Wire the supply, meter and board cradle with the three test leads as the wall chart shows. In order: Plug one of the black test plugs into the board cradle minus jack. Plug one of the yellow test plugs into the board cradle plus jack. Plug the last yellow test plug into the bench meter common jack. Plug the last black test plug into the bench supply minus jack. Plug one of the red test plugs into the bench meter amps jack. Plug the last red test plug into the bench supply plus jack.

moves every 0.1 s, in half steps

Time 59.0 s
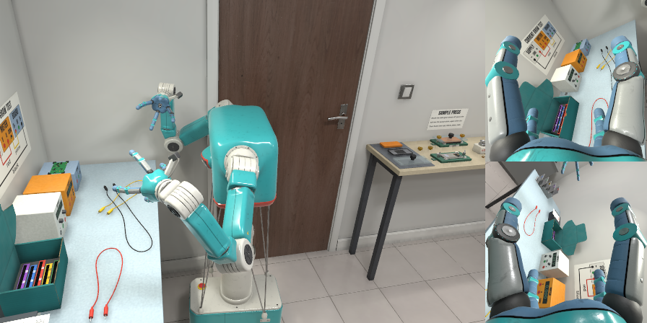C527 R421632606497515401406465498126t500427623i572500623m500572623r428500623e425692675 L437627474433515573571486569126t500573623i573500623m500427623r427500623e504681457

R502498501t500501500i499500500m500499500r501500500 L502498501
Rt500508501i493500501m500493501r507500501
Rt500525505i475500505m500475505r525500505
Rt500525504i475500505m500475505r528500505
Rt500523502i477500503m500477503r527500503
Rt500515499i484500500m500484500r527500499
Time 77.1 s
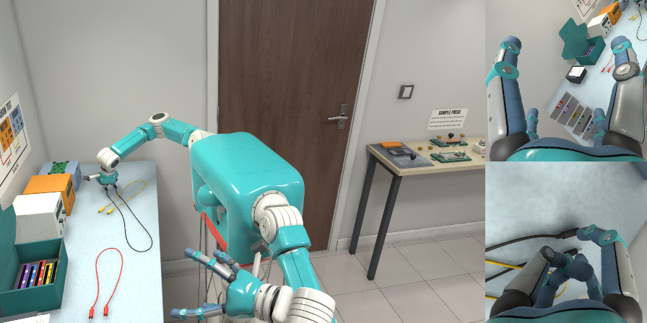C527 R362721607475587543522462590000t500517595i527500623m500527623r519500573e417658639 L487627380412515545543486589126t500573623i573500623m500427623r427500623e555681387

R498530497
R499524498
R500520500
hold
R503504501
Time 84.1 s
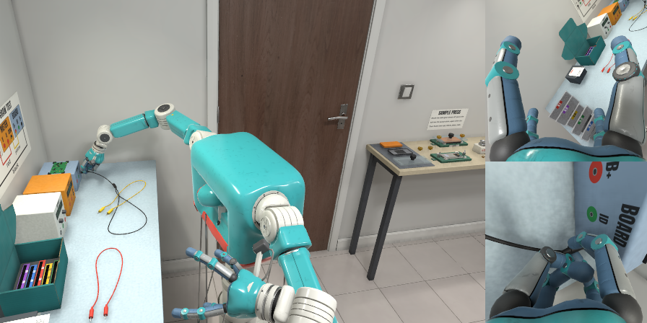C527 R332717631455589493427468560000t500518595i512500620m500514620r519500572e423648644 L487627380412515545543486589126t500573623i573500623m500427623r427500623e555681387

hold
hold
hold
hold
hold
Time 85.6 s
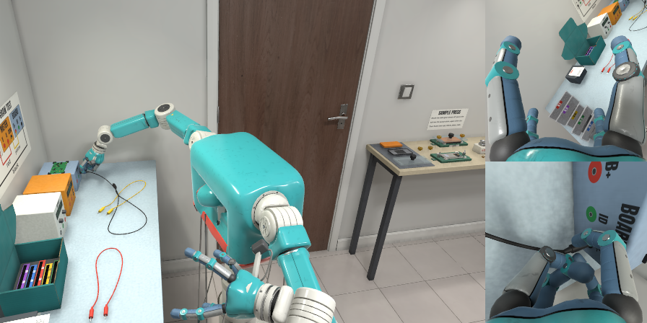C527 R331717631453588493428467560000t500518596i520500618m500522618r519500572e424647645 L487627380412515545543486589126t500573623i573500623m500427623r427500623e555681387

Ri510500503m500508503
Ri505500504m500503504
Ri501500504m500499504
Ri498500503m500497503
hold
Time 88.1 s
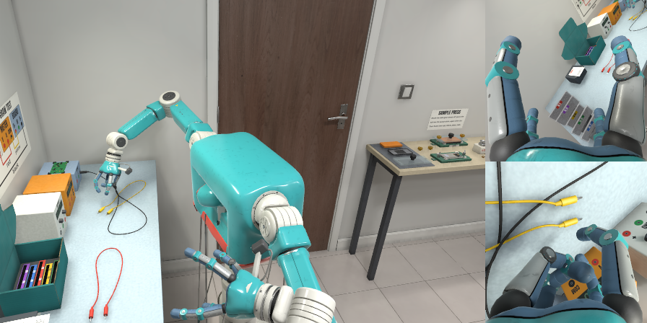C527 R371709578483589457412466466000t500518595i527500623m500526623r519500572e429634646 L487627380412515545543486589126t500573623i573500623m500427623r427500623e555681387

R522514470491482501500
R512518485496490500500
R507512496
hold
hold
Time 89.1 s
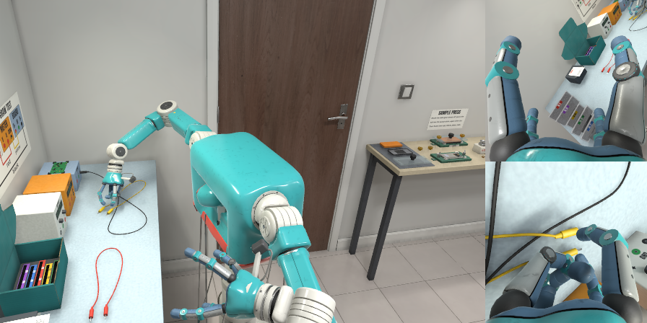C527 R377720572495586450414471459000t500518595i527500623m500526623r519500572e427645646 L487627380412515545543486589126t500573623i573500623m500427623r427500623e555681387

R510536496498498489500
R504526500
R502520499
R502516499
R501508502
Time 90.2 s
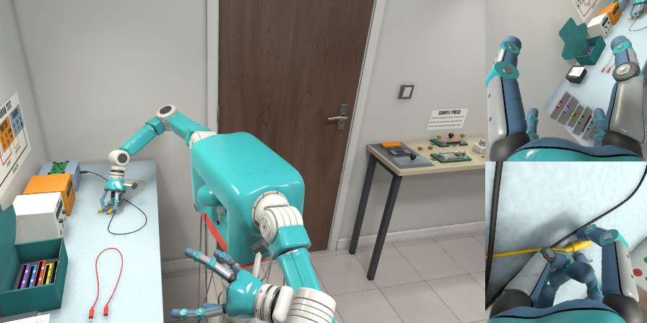C527 R378726572494586450414470459000t500518595i527500623m500526624r519500572e426650646 L487627380412515545543486589126t500573623i573500623m500427623r427500623e555681387

R504494502505506516500m500502501
Rm500500499
Rm500499498
R500496500m500499498
hold
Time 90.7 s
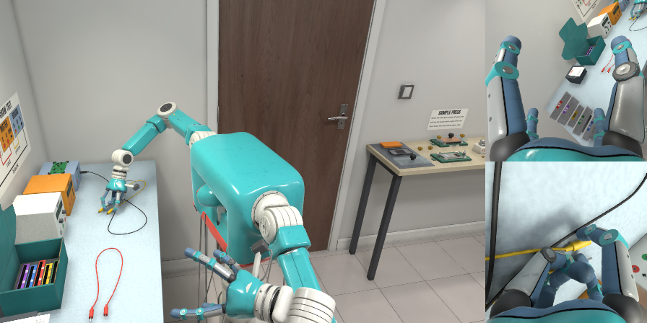C527 R378725572487587452415465461000t500518595i527500623m500527624r519500572e427647647 L487627380412515545543486589126t500573623i573500623m500427623r427500623e555681387

hold
Ri489500502m500489502
Ri480500493m500480493
Ri477500489m500477489
Ri477500487m500477487
Ri479500486m500479486
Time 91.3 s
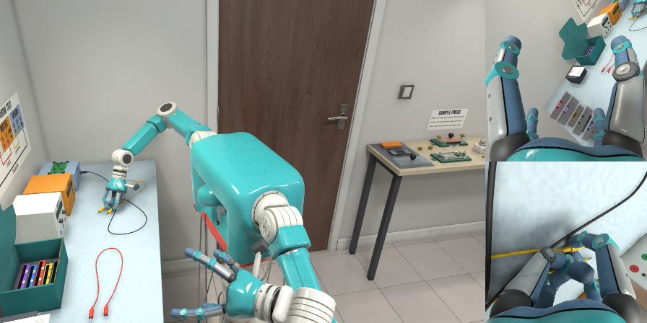C527 R378725572487587452415465460000t500518595i514500620m500514621r519500572e427647647 L487627380412515545543486589126t500573623i573500623m500427623r427500623e555681387

Ri479500486m500479486
hold
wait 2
R501478502
R500458504501502502500
R490454518505514501500
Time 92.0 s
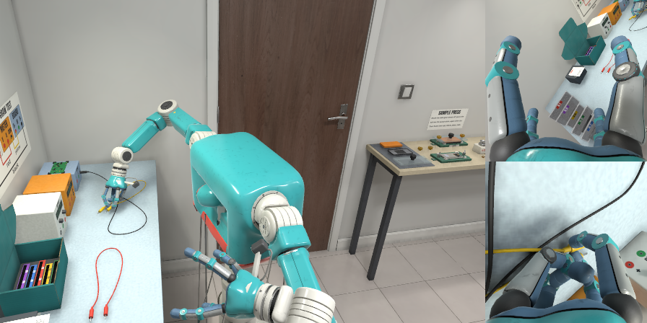C527 R378722572486587452415465461000t500518594i514500620m500514621r519500572e428643647 L486627380412515545543486589126t500573623i573500623m500427623r427500623e555681387

R479458534512528500500
R469460545519536500500
R465466550522540501500
R463476555521544504500
R460484562518546503500
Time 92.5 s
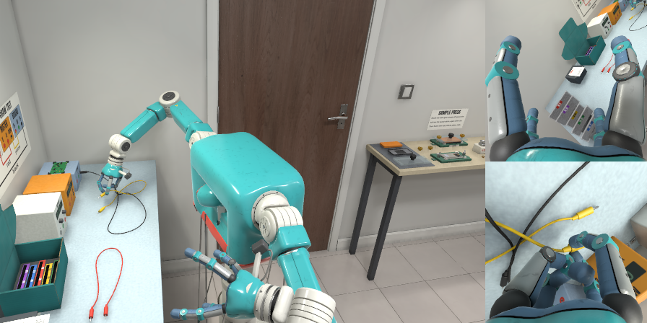C527 R369712585472593475406468486000t500518595i514500620m500514621r519500571e430633646 L487627380412515545543486589126t500573623i573500623m500427623r427500623e555681387

R455490568510546501500
R452492571501548502500
R452492574490548504500
R452490574483544506500
R457490571481540507500
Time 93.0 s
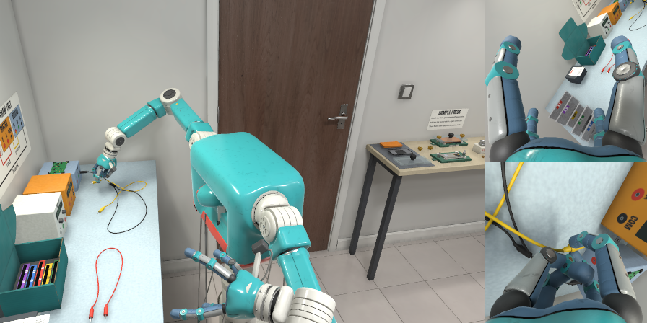C527 R356710605462592487410467528000t500518594i514500620m500514621r519500572e431630646 L487627380412515545543486589126t500573623i573500623m500427623r427500623e555681387

R458490566482540509500
R464488557486534508500
R470488547491526508500
R477498531496516505500
R485508514499506503500
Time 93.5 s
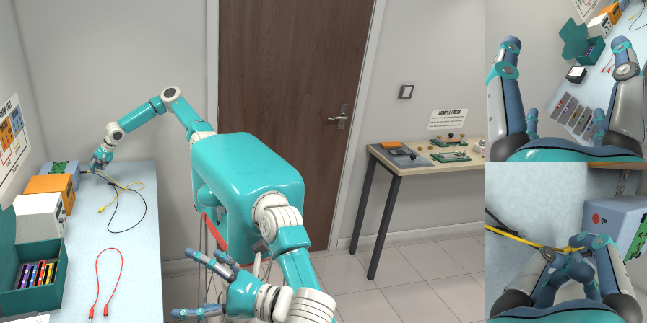C527 R346708619453588490424466555000t500518595i514500620m500514621r519500571e432629646 L487627380412515545543486589126t500573623i573500623m500427623r427500623e555681387

R490506504
R498502501
R502498499500500500500
R503498501
hold
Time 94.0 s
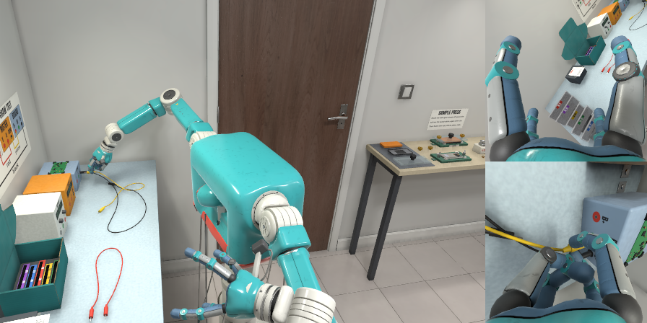C527 R345710619453587490425466556000t500518594i514500620m500514621r519500572e431631647 L487627380412515545543486589126t500573623i573500623m500427623r427500623e555681387

R500500500
R495510491
R489520481
R488528477
R487530475498500501500
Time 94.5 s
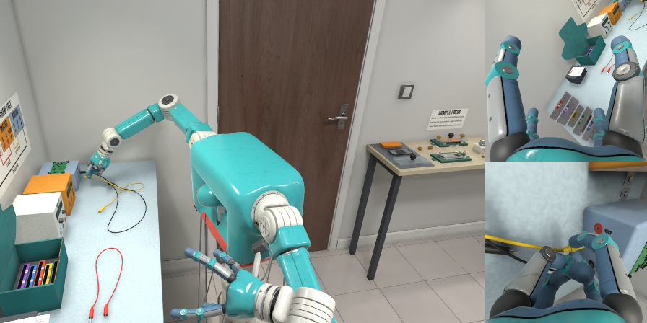C527 R342715615453587490424466556000t500518595i514500620m500514621r519500571e429638647 L487627380412515545543486589126t500573623i573500623m500427623r427500623e555681387

R487520482
R485508491
R491502496
hold
hold
R496496498
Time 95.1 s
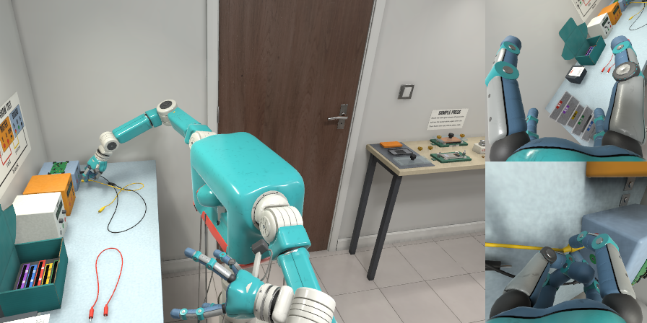C527 R340717613452587489425466556000t500518594i514500620m500514621r519500572e426644646 L487627380412515545543486589126t500573623i573500623m500427623r427500623e555681387

R491496496501502502500
R489498497
R490498499
hold
hold
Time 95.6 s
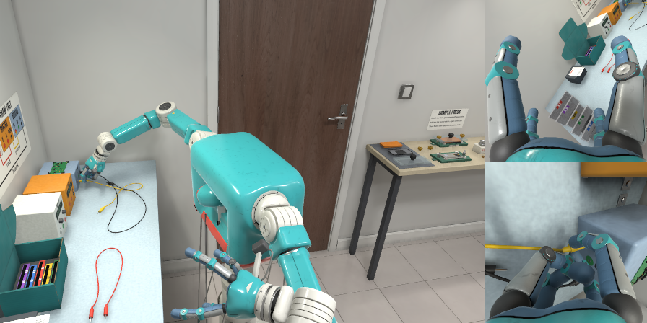C527 R338717613452587490425465556000t500518594i514500620m500514621r519500572e425646645 L487627380412515545543486589126t500573623i573500623m500427623r427500623e555681387

hold
R492496498
R486494497
R484494496
R485494495
R482492494e490502492
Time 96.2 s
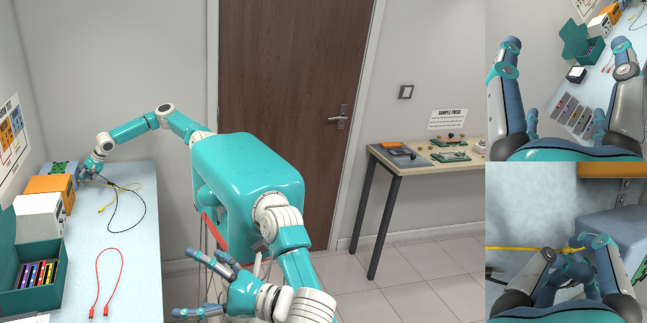C527 R336718612452587490425465556000t500518595i514500620m500514620r519500572e424648645 L487627380412515545543486589126t500573623i573500623m500427623r427500623e555681387

R481490495
R481488495m500480487
hold
hold
R488490496
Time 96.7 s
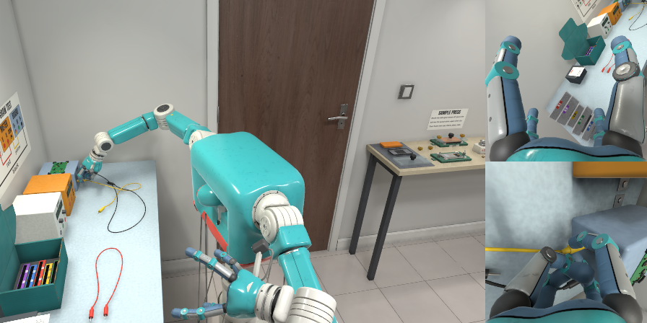C527 R335717612453588491425465556000t500518594i513500620m500513620r519500572e423648644 L487627380412515545543486589126t500573623i573500623m500427623r427500623e555681387

R486490497
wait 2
R492492498
R497494499
R501496502
R504496502
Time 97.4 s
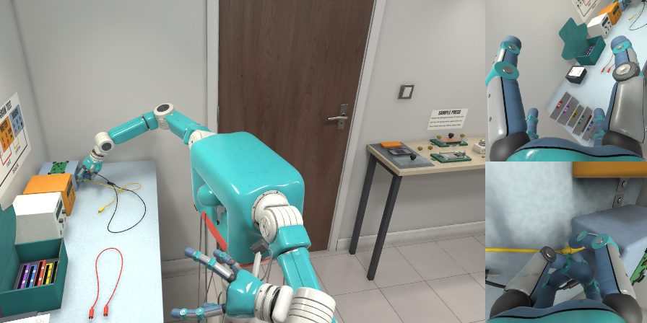C527 R335717612452587490425465556000t500518595i514500620m500513620r519500571e423647644 L486627380412515545543486589126t500573623i573500623m500427623r427500623e555681387

R505496501
hold
R504498502
hold
Ri495500495m500495496
Ri511500498m500511498
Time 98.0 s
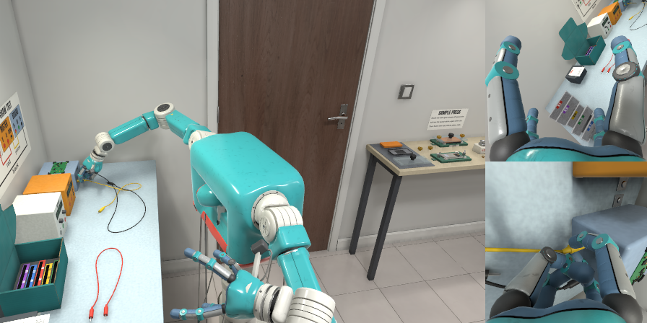C527 R335717612451587490425465556000t500518594i514500620m500514620r519500572e424647644 L486627380412515545543486589126t500573623i573500623m500427623r427500623e555681387

hold
R503496501i511500498m500511498
Ri513500501m500512501
Ri506500504m500506504
Ri502500505m500502505
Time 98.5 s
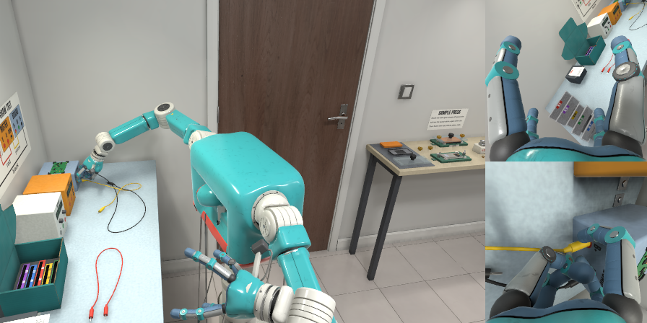C527 R335717612451587490425465556000t500518595i527500618m500526618r519500571e424647645 L487627380412515545543486589126t500573623i573500623m500427623r427500623e555681387

Ri498500504
hold
hold
hold
R512482504
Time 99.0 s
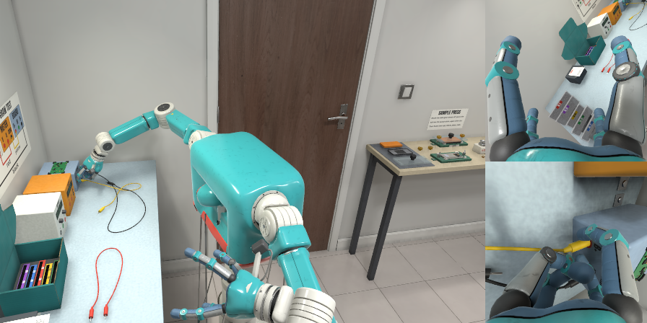C527 R336717612452587490425465556000t500518595i527500623m500527623r519500571e424647645 L486627380412515545543486589126t500573623i573500623m500427623r427500623e555681387

R525464506
R535444507500496500500
R537438503501490497500
R538456481507476493500
R538478458514462489500
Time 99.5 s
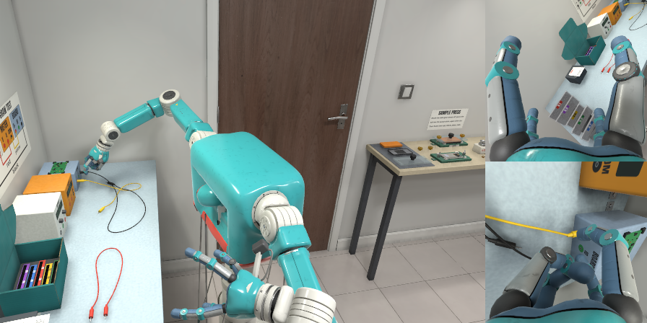C527 R345705610456589487417466545000t500518594i527500623m500527623r519500572e430632646 L487627380412515545543486589126t500573623i573500623m500427623r427500623e555681387

R537496445519456489500
R536504436520454490500
R536508433516452495500
R538508435508452498500
R535508439496452498500
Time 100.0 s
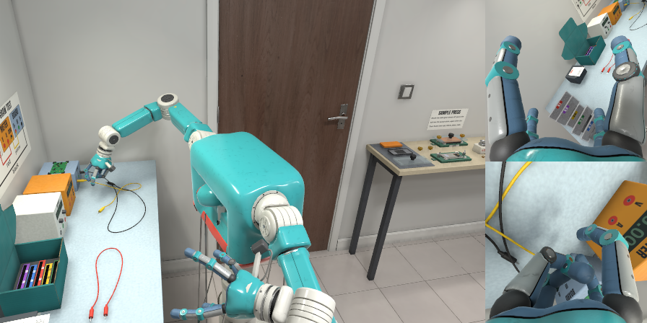C527 R356707593468593482405468499000t500518595i527500623m500527623r519500571e427636645 L487627380412515545543486589126t500573623i573500623m500427623r427500623e555681387

R533506442487454498500
R529506447481456500500
R527506453478458499500
R524506459480464498500
R520506467486472499500
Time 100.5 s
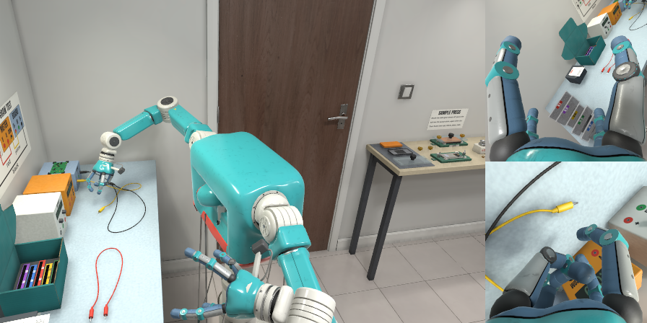C527 R363709579481588456411466470000t500518594i527500623m500527623r519500572e427640646 L487627380412515545543486589126t500573623i573500623m500427623r427500623e555681387

R515514479491480501500
R510518489497490502500
R505512497498496501500
hold
hold
hold
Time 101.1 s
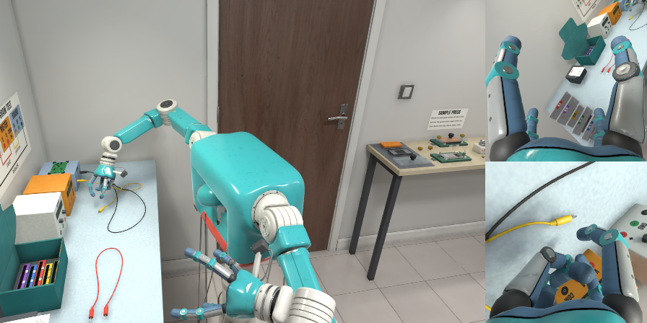C527 R365712576484586452414464464000t500518595i527500623m500527623r519500571e426643646 L487627380412515545543486589126t500573623i573500623m500427623r427500623e555681387

R505514497501496502500
R510532494503492505500
R512542493504490507500
R511542491504490507500
R509538492
